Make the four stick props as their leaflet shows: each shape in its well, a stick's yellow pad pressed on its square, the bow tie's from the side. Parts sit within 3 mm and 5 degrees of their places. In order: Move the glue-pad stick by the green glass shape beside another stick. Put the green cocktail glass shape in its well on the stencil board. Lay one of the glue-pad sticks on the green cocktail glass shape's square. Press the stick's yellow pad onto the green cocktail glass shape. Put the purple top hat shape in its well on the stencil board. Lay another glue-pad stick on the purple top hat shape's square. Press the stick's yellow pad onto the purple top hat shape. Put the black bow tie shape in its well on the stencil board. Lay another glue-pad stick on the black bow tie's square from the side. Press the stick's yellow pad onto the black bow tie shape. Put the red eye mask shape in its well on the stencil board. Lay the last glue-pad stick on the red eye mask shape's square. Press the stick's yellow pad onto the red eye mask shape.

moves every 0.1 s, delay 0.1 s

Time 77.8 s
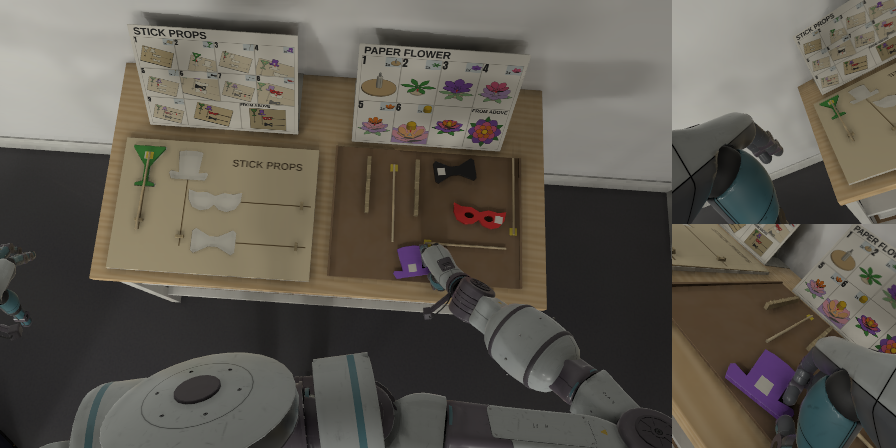C576 R565876308501600499472501596004t524541634i527576636m509554593e632754212 L334810286500600500514500401119t521514652i530370654m506370654e311710158

Rt501503497i501494497m500500498
Rt501510494i502489494m500500496
Rt502518491i503483491
Rm500500496
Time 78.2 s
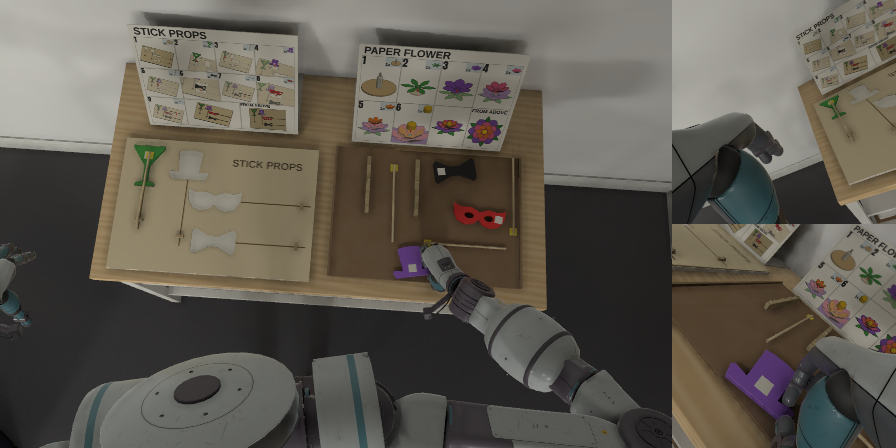C576 R566876308501600499472501596004t525540633i527574635m509554590e632754212 L334810286500600500514500401119t521514652i530370654m506370654e311710158

Rm500500496
Rm500500496
Rm500500496
R500498500m500500496
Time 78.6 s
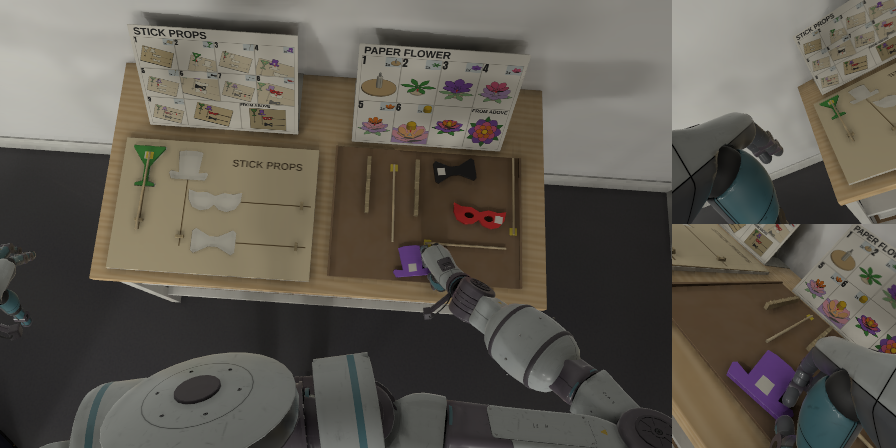C576 R566876308501600499472501596004t525540633i527574636m509554585e632754212 L334810286500600500514500401119t521514652i530370654m506370654e311710158

R500495500
R499491500m500500497
R499488500
R500487499m500501498
